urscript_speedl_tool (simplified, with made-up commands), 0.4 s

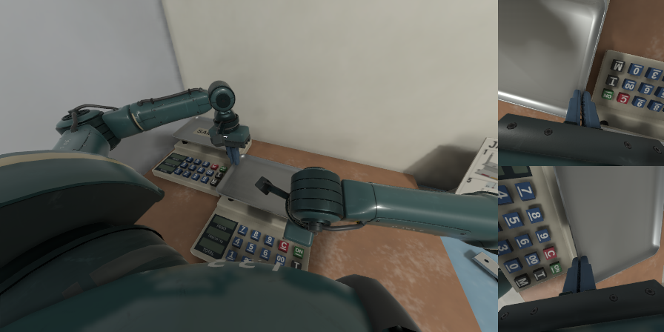R 116 374 196, 14 94 32, 35 -35 87, 2. L -46 370 407, 11 99 -5, -92 12 37, 4. Base. Camera 494, 0 70 72, 100 0 0

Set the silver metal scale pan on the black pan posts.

right: speedl(in_tool([0.000, -0.007, 0.021, 0.00, 0.00, 0.00]), a=5)
right: rq_move(255)
left: speedl(in_tool([0.001, 0.003, 0.023, 0.00, 0.00, 0.00]), a=5)
left: rq_move(254)
set_base([0.000, 0.000, 0.000])
